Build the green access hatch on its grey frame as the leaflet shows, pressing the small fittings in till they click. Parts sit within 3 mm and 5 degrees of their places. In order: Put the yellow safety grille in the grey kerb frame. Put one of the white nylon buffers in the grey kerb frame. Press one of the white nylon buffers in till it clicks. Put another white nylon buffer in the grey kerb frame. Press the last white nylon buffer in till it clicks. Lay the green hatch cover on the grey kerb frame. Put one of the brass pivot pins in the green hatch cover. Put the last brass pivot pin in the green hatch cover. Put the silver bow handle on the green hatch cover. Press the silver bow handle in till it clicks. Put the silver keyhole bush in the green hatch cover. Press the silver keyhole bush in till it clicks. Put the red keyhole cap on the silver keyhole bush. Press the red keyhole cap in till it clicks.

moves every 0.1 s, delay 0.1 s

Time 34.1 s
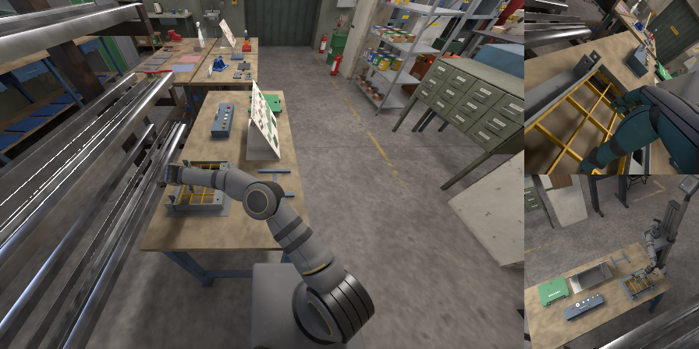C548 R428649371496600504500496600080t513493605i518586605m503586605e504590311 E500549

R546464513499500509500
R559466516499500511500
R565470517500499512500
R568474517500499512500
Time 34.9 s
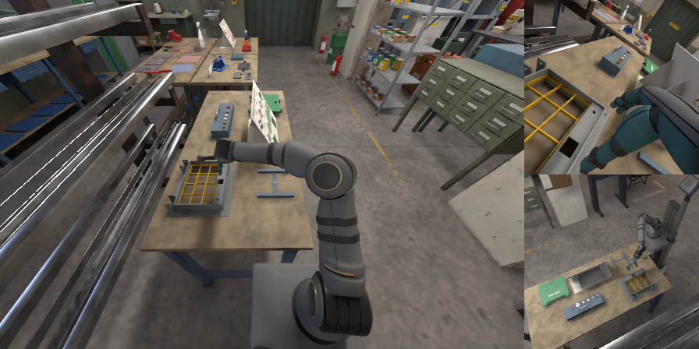C548 R462630381473596504500496600080t513494605i518586605m503586605e540566310 E500549

R571484519499500513500
R570485519499499514500
R571486519500499514500
R571486520500500514500
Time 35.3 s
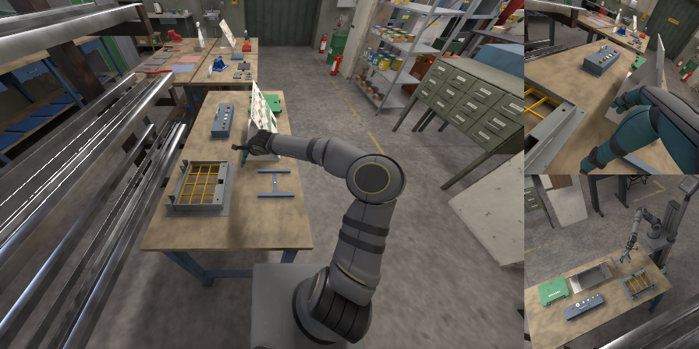C548 R484624387459591503501497600080t513494605i518586605m503586605e558564304 E500549

R571486520500500514500
R571487520500500514500
R571488520500500514500
R572489519500500513500
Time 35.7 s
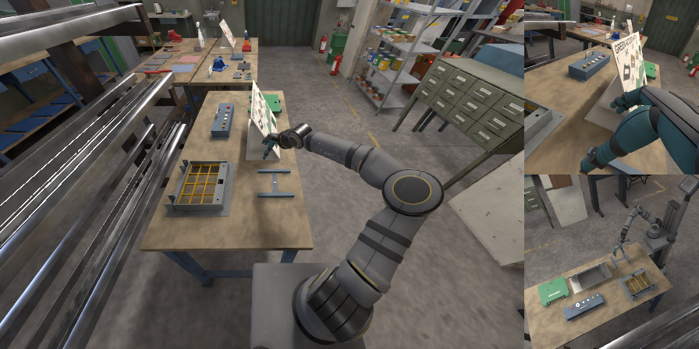C548 R507620393445583503501497600080t513494605i518586605m503586605e578574301 E500549

R570491519499499513500
R561493516499499512500
R549495513500499510500
R530497508
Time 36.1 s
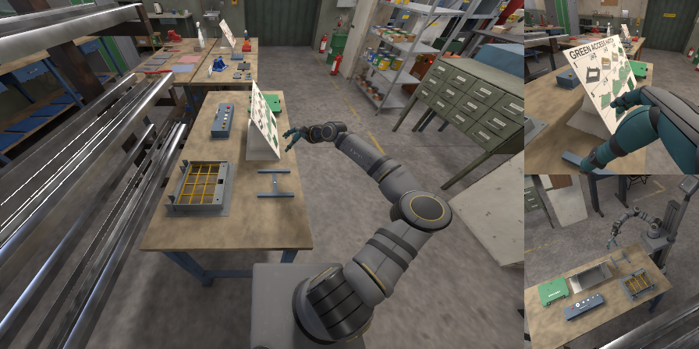C548 R529616399433574502500498600080t513494605i518586605m503586605e590590299 E500549

R515498504
hold
hold
R500500500
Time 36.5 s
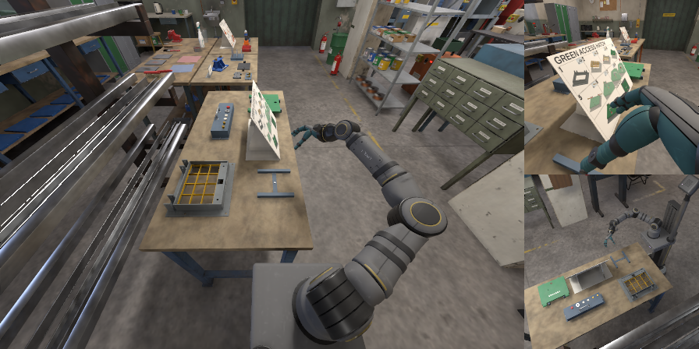C548 R537615401429571502500497600080t513494605i518586605m503586605e592595299 E500549

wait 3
R499499500
hold
hold
Rt500499500m500499500
Ri499501500m500486498
Rt500497499i497502499m501464487
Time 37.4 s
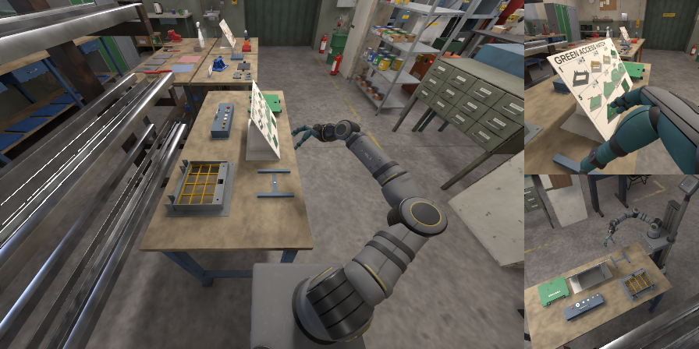C548 R537615401429571502500497600080t513493605i518586605m503586605e592594299 E500549

Rt500497499i496503499m502454467
Rt500497499i496502499m502465461
Rm501484470
hold
